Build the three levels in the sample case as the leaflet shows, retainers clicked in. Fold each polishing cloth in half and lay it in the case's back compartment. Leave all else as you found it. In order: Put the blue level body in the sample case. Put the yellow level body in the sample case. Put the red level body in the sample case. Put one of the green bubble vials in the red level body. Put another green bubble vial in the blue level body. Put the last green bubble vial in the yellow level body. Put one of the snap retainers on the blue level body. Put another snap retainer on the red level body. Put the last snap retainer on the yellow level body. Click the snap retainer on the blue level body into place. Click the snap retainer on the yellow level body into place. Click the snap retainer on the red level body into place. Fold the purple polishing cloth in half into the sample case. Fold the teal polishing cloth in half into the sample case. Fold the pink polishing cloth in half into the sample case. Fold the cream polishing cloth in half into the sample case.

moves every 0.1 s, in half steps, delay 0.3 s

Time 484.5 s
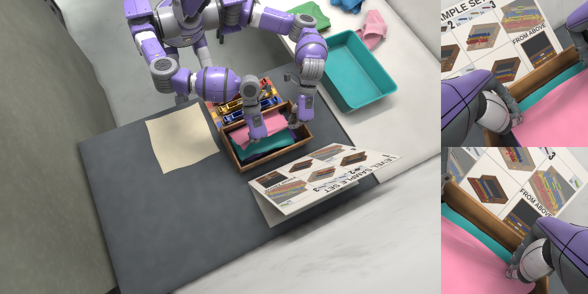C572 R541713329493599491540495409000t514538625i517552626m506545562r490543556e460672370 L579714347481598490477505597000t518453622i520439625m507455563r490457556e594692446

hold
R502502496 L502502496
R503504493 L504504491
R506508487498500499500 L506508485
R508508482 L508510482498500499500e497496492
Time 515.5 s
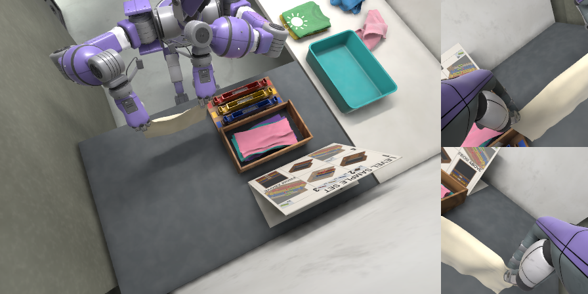C572 R445683329500600500547500412000t515532624i518546624m507545563r490543556e378674382 L489683353493600498472500596000t516448621i515435625m506455563r490457556e551664403

hold
hold
hold
hold
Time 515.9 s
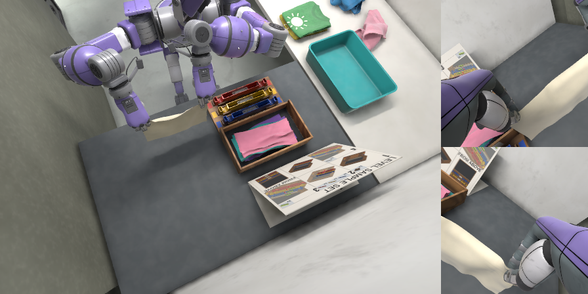C572 R445683329500600500547500412000t515532624i518546624m507545563r490543556e378674382 L489683353493600498472500596000t516448621i515435625m506455563r490457556e551664403

hold
hold
hold
hold
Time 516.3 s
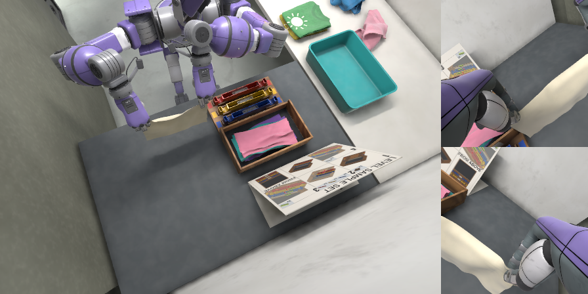C572 R445683329500600500547500412000t515532624i518546624m507545563r490543556e378674382 L489683353493600498472500596000t516448621i515435625m506455563r490457556e551664403

hold
hold
hold
hold
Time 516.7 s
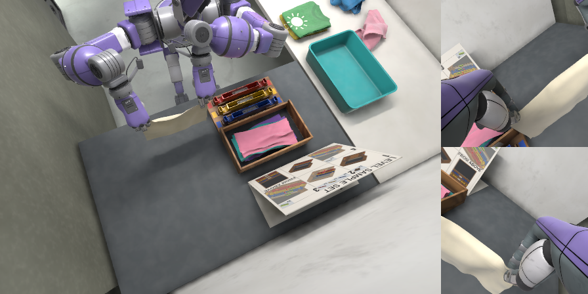C572 R445683329500600500547500412000t515532624i518546624m507545563r490543556e378674382 L489683353493600498472500596000t516448621i515435625m506455563r490457556e551664403

hold
hold
hold
hold
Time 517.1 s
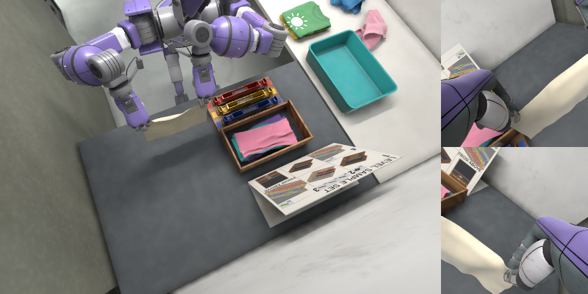C572 R445683329500600500547500412000t515532624i518546624m507545563r490543556e378674382 L489683353493600498472500596000t516448621i515435625m506455563r490457556e551664403

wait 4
R511500505500498500500 L511500505
R524498510 L524498510
R540498517 L542498518e535498519
R553496523 L553498523
